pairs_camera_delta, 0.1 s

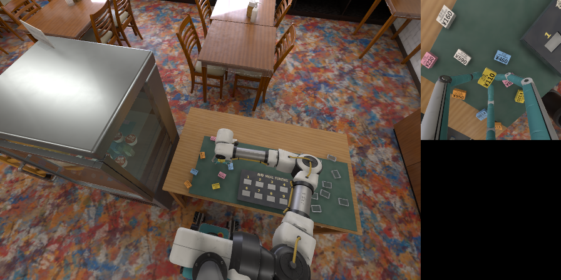R 68 131 1120, 0 48 88, -8 87 -48, 29, tips 0 -30 200, 14 8 200, -14 8 200. Base. Camera 1127, 0 -48 -88

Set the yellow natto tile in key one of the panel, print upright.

position x=+10 y=+5 z=-8 rotation rx=+0.0 ry=+0.2 rz=+0.5 grip=-15 thumb thumb_x=+0 thumb_y=+9 thumb_z=-2 index index_x=-4 index_y=-7 index_z=-2 middle middle_x=+4 middle_y=-7 middle_z=-2 | base forward=+0 left=+0 turn_left=+0.0
